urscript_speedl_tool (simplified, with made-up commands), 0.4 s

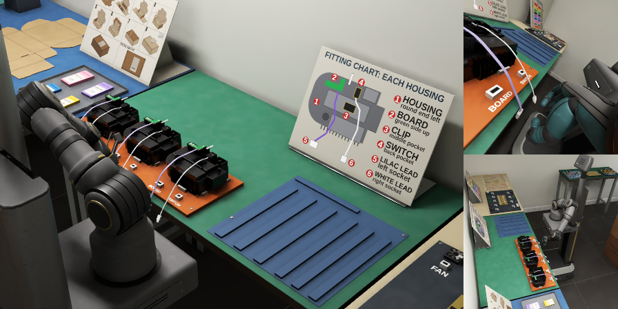R -250 1063 1419, 23 95 19, 70 -2 -71, 15, tips 14 20 90, 14 59 92, 5 37 62. Base. Camera 1079, -1 55 84, 100 1 0

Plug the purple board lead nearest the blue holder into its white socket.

speedl(in_tool([0.002, -0.003, 0.032, -0.02, -0.06, -0.02]), a=5)
rq_move(206)
set_thumb([0.000, 0.000, 0.000])
set_index([0.000, 0.000, 0.000])
set_middle([0.000, 0.000, 0.000])
set_base([0.000, 0.000, 0.000])
